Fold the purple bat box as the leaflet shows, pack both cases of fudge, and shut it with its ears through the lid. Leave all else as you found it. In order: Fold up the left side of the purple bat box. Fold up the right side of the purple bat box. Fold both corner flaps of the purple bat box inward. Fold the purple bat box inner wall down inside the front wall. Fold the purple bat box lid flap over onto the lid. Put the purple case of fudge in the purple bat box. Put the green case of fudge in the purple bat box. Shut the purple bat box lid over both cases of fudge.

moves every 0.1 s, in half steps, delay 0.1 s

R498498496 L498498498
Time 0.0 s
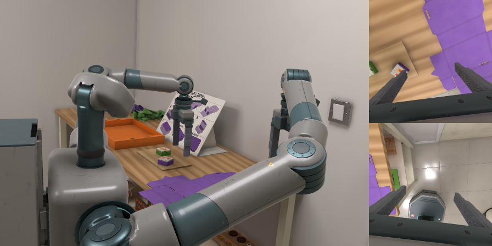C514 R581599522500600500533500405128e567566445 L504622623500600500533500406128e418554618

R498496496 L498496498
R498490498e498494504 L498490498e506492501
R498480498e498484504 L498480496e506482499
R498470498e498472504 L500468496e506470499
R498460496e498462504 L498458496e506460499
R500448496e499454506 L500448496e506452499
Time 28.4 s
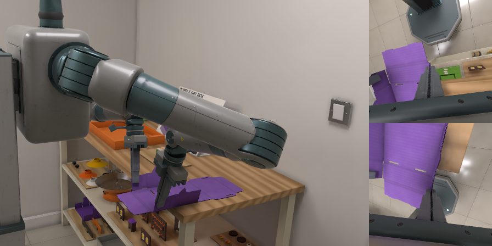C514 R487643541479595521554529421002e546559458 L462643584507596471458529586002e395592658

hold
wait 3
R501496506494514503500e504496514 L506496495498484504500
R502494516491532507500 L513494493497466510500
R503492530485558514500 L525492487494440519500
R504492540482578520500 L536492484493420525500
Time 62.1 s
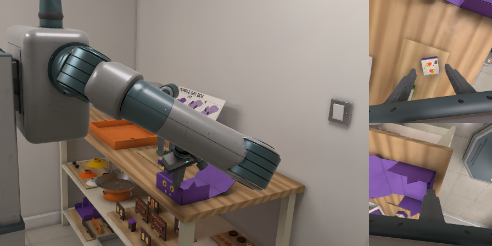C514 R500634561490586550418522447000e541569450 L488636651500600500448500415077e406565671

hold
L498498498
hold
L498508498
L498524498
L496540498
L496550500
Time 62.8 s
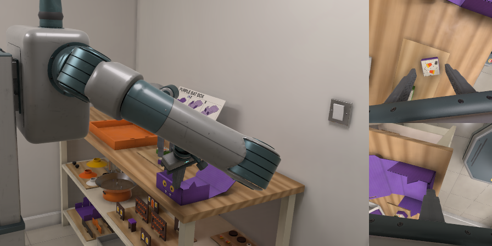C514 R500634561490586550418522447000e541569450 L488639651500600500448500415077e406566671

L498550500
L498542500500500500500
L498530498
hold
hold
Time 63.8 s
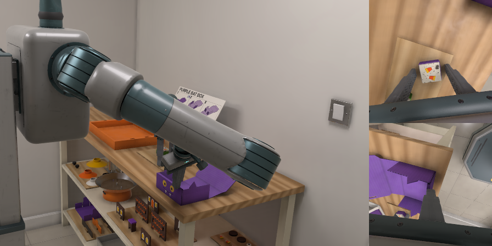C514 R500634561490586550418522447000e541569450 L488647651500600500448500415051e405570669

L498498498500500500460
L500498500500500500490
L500498500500500500490
L500498500500500500490
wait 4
L499472494
L500444486
L508410461500506500500
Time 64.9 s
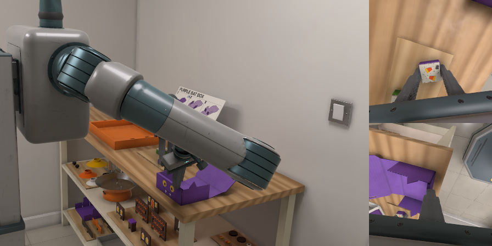C514 R500634561490586550418522447000e541569450 L488646651500600500448500415051e405569670

L515390434500512500500e539458506
L523390401500522500500
L529404376500526502500
L533426360500530502500
L536444349498530502500
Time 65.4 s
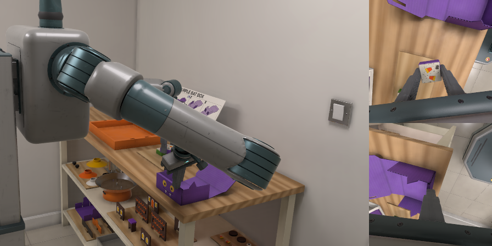C514 R500635561490586550418522447000e541569450 L492627635500600500439500421051e416563669

L539460343498528500500
L543472340498528500500
L547486338500528500500
L549498340500528500500
L553510341500528500500
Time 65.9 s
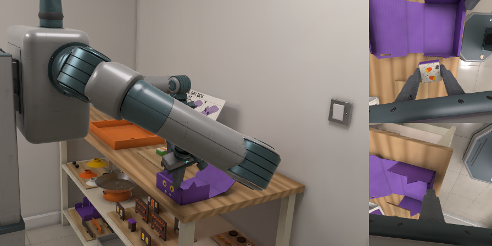C514 R500634561490586550418522447000e541569450 L500620604500600500424500435051e439565656

L556520349500526500500
L552524370498520498500
L543524399
L527518439
L515510468
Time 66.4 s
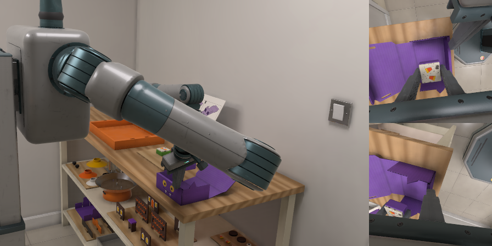C514 R500634561490586550418522447000e541569450 L510624578499600500416499446051e455568640

hold
hold
hold
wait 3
L496498502
hold
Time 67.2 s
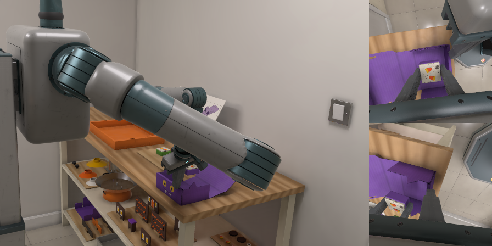C514 R500634561490586550418522447000e541569450 L512625576500600500416500446051e456569639

hold
hold
hold
L498536500
L498576500
L498610500e482548486
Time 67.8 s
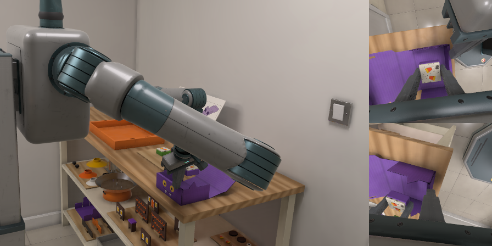C514 R500634561490586550418522447000e541569450 L512630576499600500416499446051e455571638

L498616500
L498594500
L496566500
L498536500
L498518500502500500515
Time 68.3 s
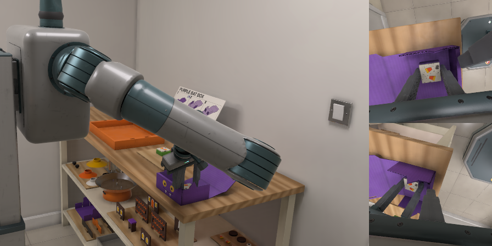C514 R500634561490586550418522447000e541569450 L512647576500600500416499446051e452579636

L498506500
hold
hold
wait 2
L498456500
L498412500
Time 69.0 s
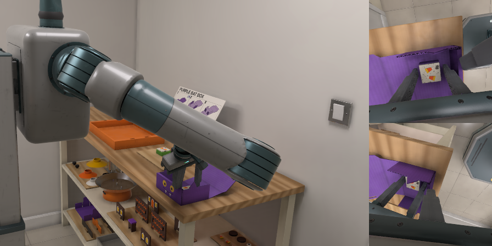C514 R500634561490586550418522447000e541569450 L511647576499600500416500446066e452579636

L500376502
L495370509500500500504
L473394545
L450424590
L434454628
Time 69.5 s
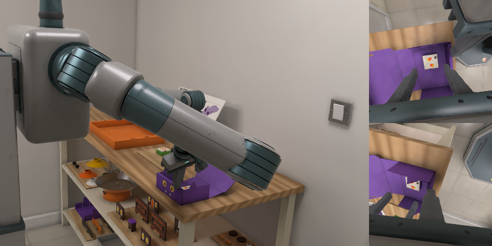C514 R500634561490586550418522447000e541569450 L509626581500600501416500446070e452569643

L430468651
L433478658
L437484662500500500504
L443490663
L450494664
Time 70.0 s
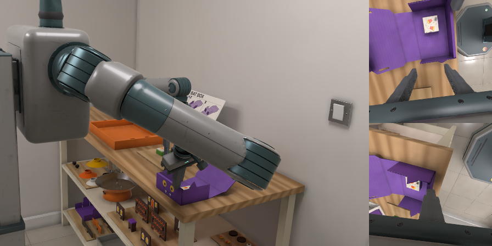C514 R500634561490586550418522447000e541569450 L497621612500600500416500446074e429563663

L454498666500500502500e392466562
Re503496506 L456502668e399466553
L462506669
L464512669
L468518668502500500504
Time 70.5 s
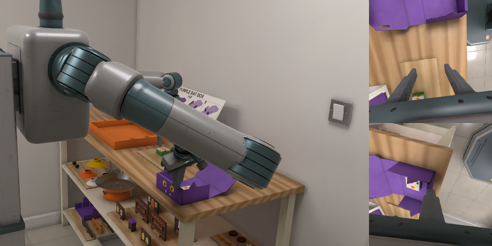C514 R500634561490586550418522447000e542568450 L489622645499600499416499446074e409557673

L470526666
L472536664
L477548655
L482558627
L488560590
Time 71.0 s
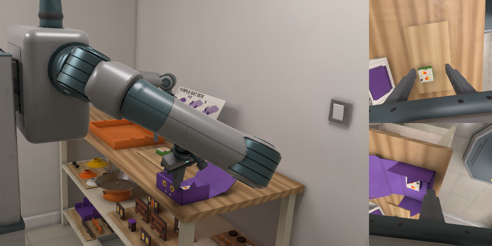C514 R500635561491586550418522447000e542568450 L484630676499600499416499446078e399557675

L493544549
L496526523
hold
hold
hold
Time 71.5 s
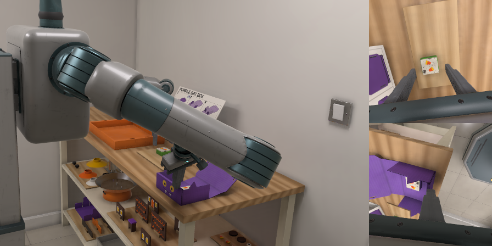C514 R500635561491586550418522447000e542568450 L483636683499600500416500446078e399559675

hold
hold
hold
L502498496
hold
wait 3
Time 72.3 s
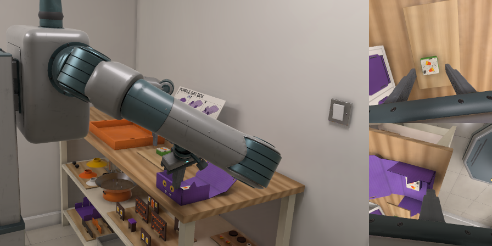C514 R500635561490586550418522447000e542568450 L483636682500600500416500446078e399559675

L500514498
L502532498
L502548498
L502552498e511520491
L500546498e511516493
L498536498
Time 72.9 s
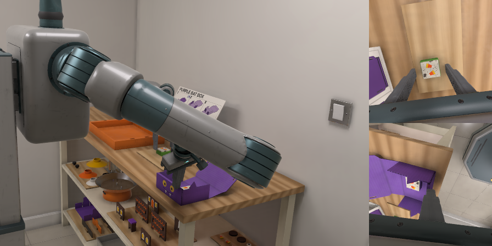C514 R500635561490586550418522447000e542568450 L484643682499600500416500446078e401562674

L500522498
hold
hold
hold
L500498498500500500460
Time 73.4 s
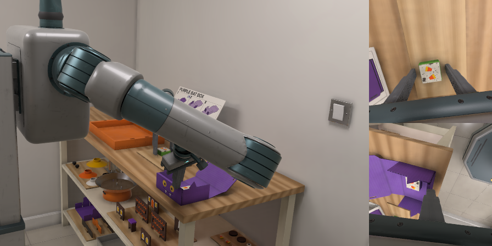C514 R500635561490586550418522447000e542568450 L484647682499600500416500446078e401563673

L500498498500500500460
L498498498500500500460
L498498498500500500460
L498498498500500500490
L500498498500500500490
L500498498500500500490
hold
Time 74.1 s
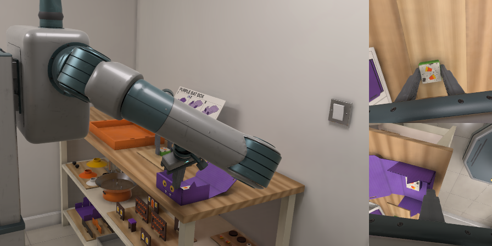C514 R500635561490586550418522447000e542568450 L484647682499600500416500446051e401563673

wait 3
L499472494
L500444484
L503410455
L506392423
L510396388
L513408366
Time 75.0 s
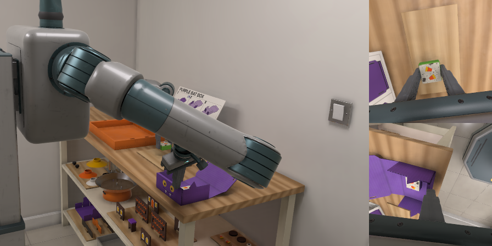C514 R500635561491586550418522447000e542568450 L485634675500600501416501446051e400558675

L515428347e544490493
L518444337e557496488
L520458333e570504480
L523470328e582512473
L525480328
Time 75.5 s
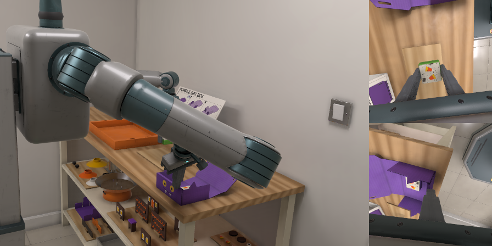C514 R500635561490586550418522447000e542568450 L488622645500600501416500446051e410557673

L529488328
L534496329
L538504331
L544514334
L549520340
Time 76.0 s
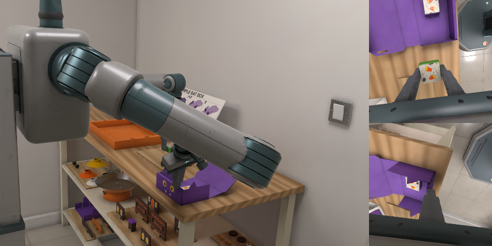C514 R500635561490586550418522447000e542568451 L495621612499600501416500446051e431563662

L547524364
L541524395
L527518435
L512508466
hold
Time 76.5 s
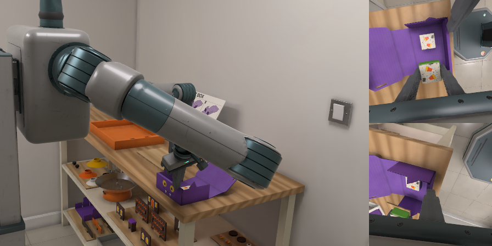C514 R500635561490586550418522447000e542568451 L503625590499600501416499446051e445568649

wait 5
L498498502
hold
hold
L498538500
L498576500
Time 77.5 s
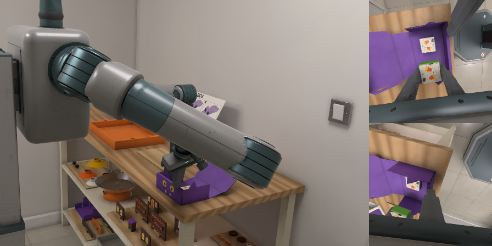C514 R500634561490586550418522447000e542568450 L503628589499600500416500446051e445568649

L496610498
L498616500
L498596498
L498568500
L498536500
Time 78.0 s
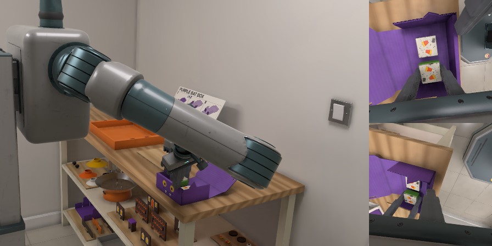C514 R500635561490586550418522447000e542568450 L503646589499600500416499446051e442578646

L498516500500500498515
hold
hold
hold
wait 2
L498456500e511474509
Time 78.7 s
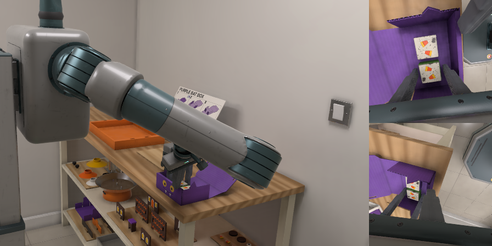C514 R500635561490586550418522447000e542568450 L503648589500600500416500446066e441579646

L498414500
L504374504
L511362507500500500494
L530368519
L551382529500500502495
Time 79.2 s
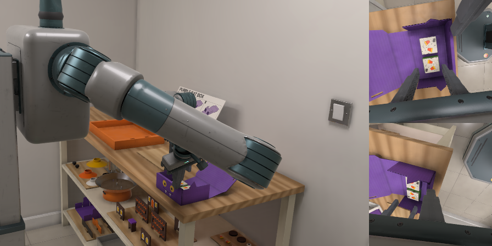C514 R500635561490586550418522447000e542568450 L505627590500600500416500446060e445568649

L575402538
L593420544500500500495
L606438551500500500500
L614452552500500500495
L619468553
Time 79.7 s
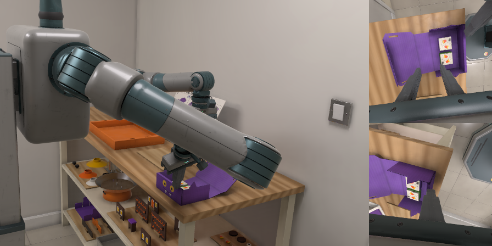C514 R500635561490586550418522447000e542568450 L523612599499600500416499446045e454556646

L621484553500500498495
L621498555
L621514555502500498495
L614532552
L606550547502500498495
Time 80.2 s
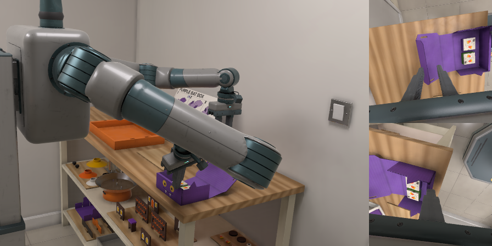C514 R500635561490586550418522447000e542568450 L547612609498600499416498446035e467550634

L581558537
L555562528504500496500
L528568517
L511574511
L503578506
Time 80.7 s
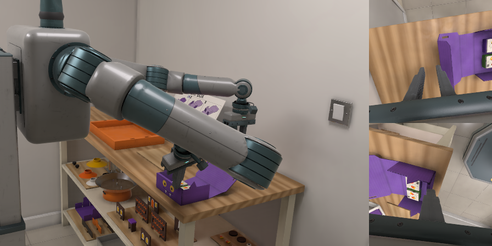C514 R500635561490586550418522447000e542568451 L559624614499600500416499446030e474552620

L498578502
L498558500
hold
hold
hold
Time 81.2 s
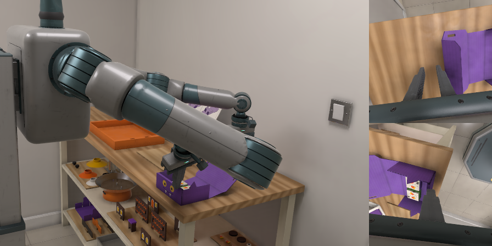C514 R500635561490586550418522447000e542568450 L559635614499600500416500446030e474557617

hold
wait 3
L494498501
hold
hold
hold
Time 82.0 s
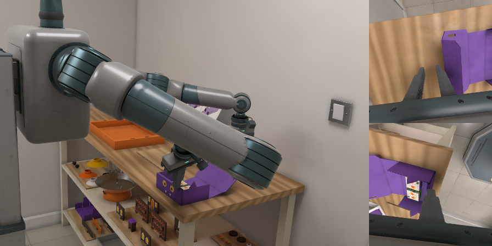C514 R500635561490586550418522447000e542568450 L559635614500600500416500446030e474557618

L474480487e484496534
L453462473
L433444461498498498500
L425438456
L416444451493500509500
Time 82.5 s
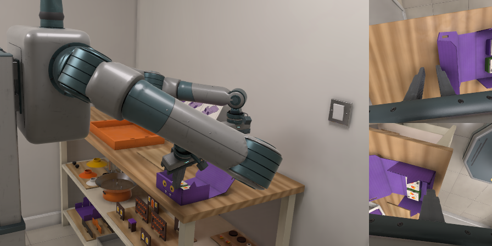C514 R500635561490586550418522447000e542568450 L551628609501600500416501446030e468557629

L414454447485500524520
L418472449480500534500
L429488456476500537540
L437508461476500537530
L444528466478500535533
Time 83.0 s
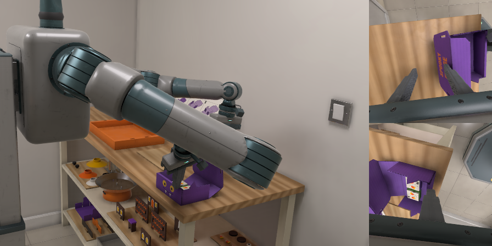C514 R500635561490586550418522447000e542568450 L537623600483598489418479447079e466558631

L450544469478500535500
L455556473479500532500
L468548479485500524500
L479532488492500515500
hold
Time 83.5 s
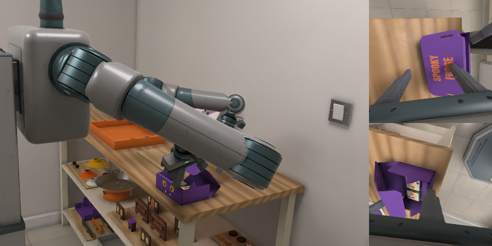C514 R500635561490586550418522447000e542568450 L529632595464590477424457451104e469563623

hold
L496500500500500500500
hold
hold
L487508493496500504500
L474522487491500513500
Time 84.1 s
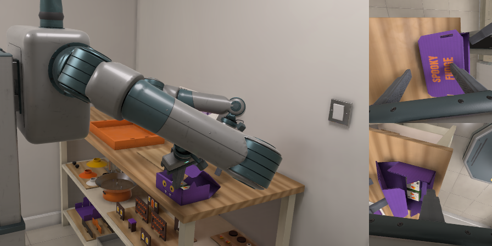C514 R500635561490586550418522447000e542568450 L529633595463590476425455451104e470563622

L468530481488500519500
L466530480486500522500
L470522481488500517500
L474514485491500513496
L479506488496500504500
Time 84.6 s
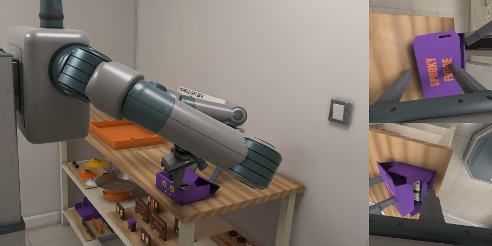C514 R500635561490586550418522447000e542568450 L524638592452582469431443455101e472566615

L481498492502500498475
L479490488507500489500e470510554
L472482485510500485500e458506573
L470480483512500481500e454496579
L470482485514500478500e458492573
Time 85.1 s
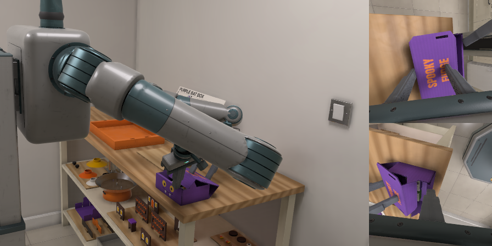C514 R500635561490586550418521447000e542568450 L520636589457586473428450453077e466568625

L479486488510500483500
L485492494
hold
L496498498500502498500
hold
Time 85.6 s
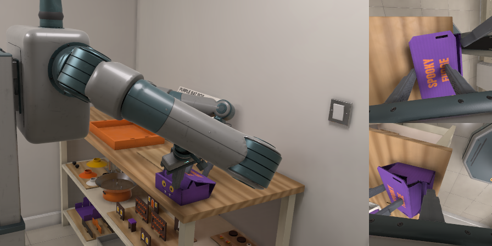C514 R500635561490586550418521447000e542568450 L518635588464591477424458450077e462567632

hold
R500510500 L490496497500500498500
R500512500 L483492492502500496500
L477492488504500496500
L474492487503500494500
L474496487503500494500
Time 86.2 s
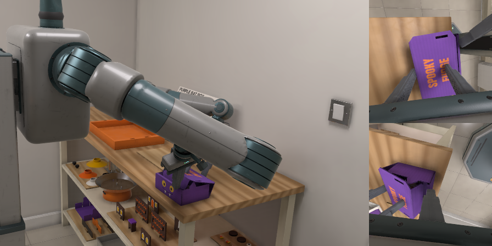C514 R500635561490586550418521447000e542568450 L516634587466591478423460450077e460567634

L474500487505500491500
L479504488509500487500
L481504492510500483503
L487506495514502480500
L490508497515500476500
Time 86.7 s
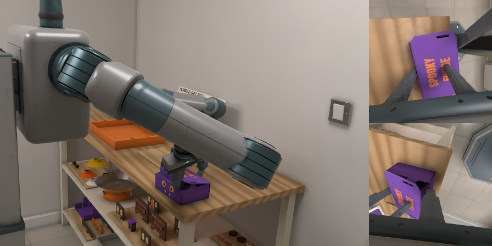C514 R500635561490586550418522447000e542568450 L512634584474595483420469448080e455569639

L494508499515500476497
L496508498515500476500
L500508502510500483500
L502508504507500489506
L505504506
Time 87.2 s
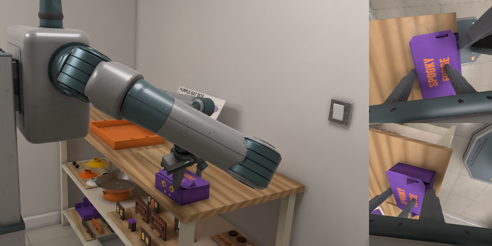C514 R500635561490586550418522447000e542568450 L512636584489599493417487446078e452570642

L507504507
hold
L505504506
hold
hold
